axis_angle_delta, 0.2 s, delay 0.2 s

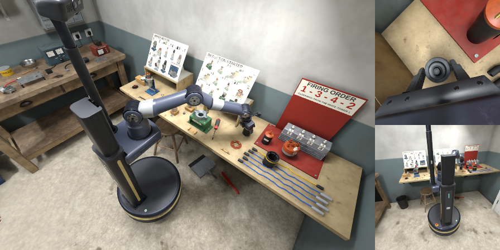R 586 -533 872, 37 -18 -91, -43 -90 0, 65. Base. Camera -321 -719 1771, 53 44 -73, 63 -77 0

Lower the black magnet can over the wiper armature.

position: 0.0 -0.1 0.3; rotation: 0.67 0.73 -0.16 0.1; gripper: 4.6
base: 0.0 0.0 0.0
